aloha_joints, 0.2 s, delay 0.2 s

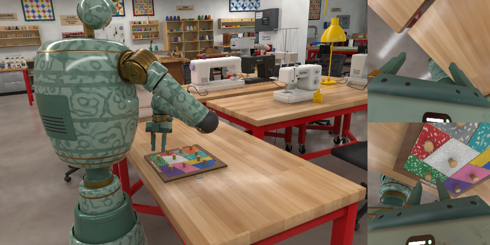R joints 31 44 -65 136 110 -139 120, 202 -181 69, -28 -7 -96, 23 -97 0, 36. L joints 47 -17 37 96 29 -158 26, 484 336 135, 1 0 -100, 0 -100 0, 110. Torso joints 349. Base. Camera -747 -898 547, 82 50 -29, 50 -86 -5
[0.819, -0.301, 0.654, 1.674, 0.502, -2.758, 0.449, 1.00, 0.540, 0.773, -1.128, 2.375, 1.926, -2.426, 2.094, 0.33, 0.349, 0.000, 0.000, 0.000]

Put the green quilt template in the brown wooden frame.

[0.819, -0.301, 0.654, 1.676, 0.502, -2.759, 0.449, 1.00, 0.537, 0.807, -1.125, 2.505, 1.829, -2.426, 2.142, 1.00, 0.349, 0.000, 0.000, 0.000]
